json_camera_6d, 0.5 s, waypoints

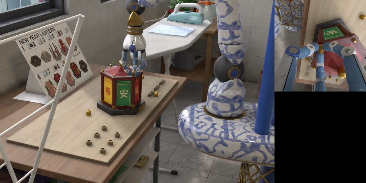R -12 -76 1539, -2 93 36, -82 -23 53, 12, tips 0 -12 146, 12 7 146, -14 8 146. Base. Camera 671, 3 -93 -36
{"arm": {"position": [-0.012, -0.076, 1.539], "rotation": [-0.577, 0.281, -0.767, -0.817, -0.226, 0.531], "gripper": 0.012, "thumb": [0.000, -0.012, 0.146], "index": [0.012, 0.007, 0.146], "middle": [-0.014, 0.008, 0.146]}, "base": [0.000, 0.000, 0.000]}

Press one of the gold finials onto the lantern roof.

{"arm": {"position": [-0.012, -0.065, 1.543], "rotation": [-0.577, 0.280, -0.767, -0.817, -0.227, 0.531], "gripper": 0.008, "thumb": [0.000, 0.009, 0.134], "index": [-0.014, -0.008, 0.127], "middle": [0.013, -0.006, 0.127]}, "base": [0.000, 0.000, 0.000]}
